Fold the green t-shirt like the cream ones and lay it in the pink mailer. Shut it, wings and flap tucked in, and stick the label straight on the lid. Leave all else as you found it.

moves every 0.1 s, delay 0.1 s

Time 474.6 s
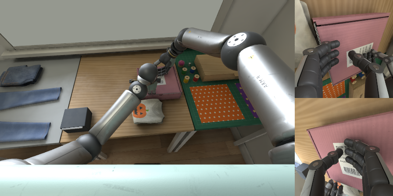C558 R513651398454589501589546497002t500489645i523510647m500509647r477509647e562555323 L501645367505589546504454589020t500519645i523482647m500482646r477482646e443623275 E500557

L489505497
Rm500505501r500505502 L492506498
L495506498
L498505499
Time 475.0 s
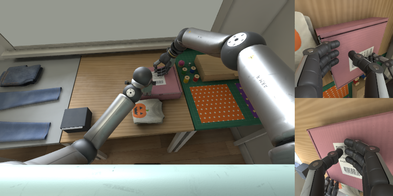C558 R513651398454589501589546497002t500489645i523510647m500509647r477509647e562555323 L496647366505588547508453588020t500519645i523482647m500482646r477482646e440625272 E500557

Rm500505502 L500503500
L501502500
L501501499
L500500499
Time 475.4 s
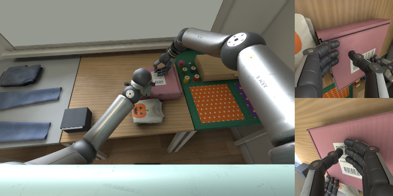C558 R513651398454589501589546497003t500489645i523510647m500510646r477510647e562555323 L495649365505588547508453588020t500519645i523482647m500482646r477482646e439625271 E500557

hold
hold
R500501498m500504502 L500500499
R500500498i500500499 L500501499
Ri500499500 L500502499
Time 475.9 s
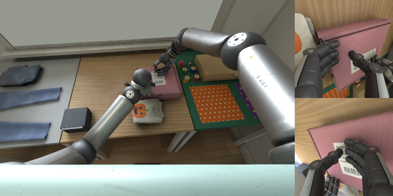C558 R513651398454589501589546497003t500489645i523510647m500510647r477510647e562554323 L496649365505588547508453588020t500519645i523482647m500482646r477482646e439626271 E500557

R501499498 L499502499
hold
Rr500503501
Rm500502501
